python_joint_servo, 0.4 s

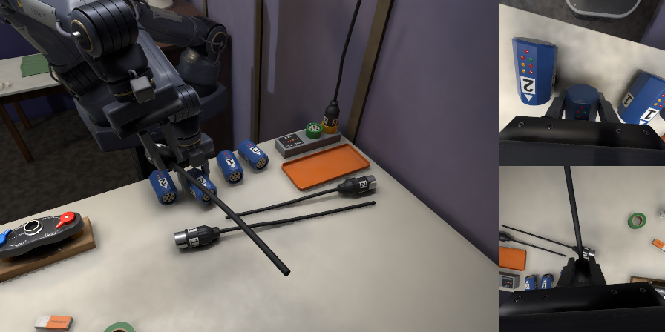R joints 2 31 17 68 -27 68 16, 605 -193 260, 31 12 -94, 1 -99 -12, 23. L joints -75 84 -71 85 -119 -64 -1, 469 -88 31, 11 0 -99, 0 100 0, 50. Torso joints 464. Camera 1047 -342 646, -60 44 -67, 59 81 1
right.servo_j([0.032, 0.539, 0.305, 1.193, -0.464, 1.185, 0.284])
right.gripper.move(0.023)
left.servo_j([-1.305, 1.467, -1.240, 1.483, -2.074, -1.115, -0.020])
left.gripper.move(0.050)
torso.move(0.464)

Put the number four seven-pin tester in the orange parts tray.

right.servo_j([0.025, 0.528, 0.288, 1.218, -0.424, 1.151, 0.423])
right.gripper.move(0.000)
left.servo_j([-1.339, 1.380, -1.294, 1.526, -2.114, -1.142, -0.186])
left.gripper.move(0.041)
